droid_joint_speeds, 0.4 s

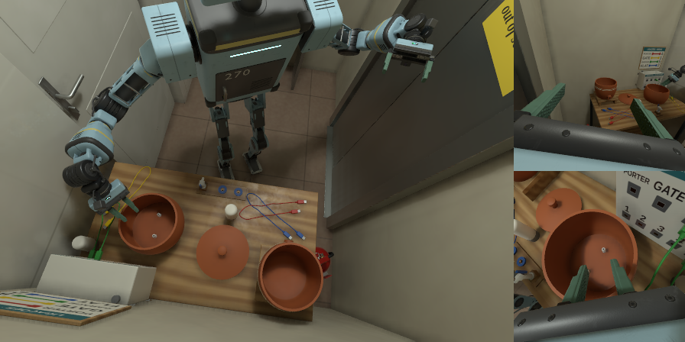R joints 6 50 30 97 -107 81 -35, 414 -554 182, 52 26 -81, 41 -91 -4, 38. L joints -1 48 60 121 122 -70 135, 342 434 484, 72 -69 -7, -69 -70 -19, 110. Torso joints 490. Base. Camera 725 -266 1103, -32 19 -93, 34 94 7

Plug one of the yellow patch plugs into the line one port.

[-0.10, 0.07, -0.10, 0.07, 0.46, 0.42, -0.77, 0.66, 0.00, 0.00, 0.00, 0.00, 0.00, 0.00, 0.00, 0.00, 0.000, 0.000, 0.000, 0.000]
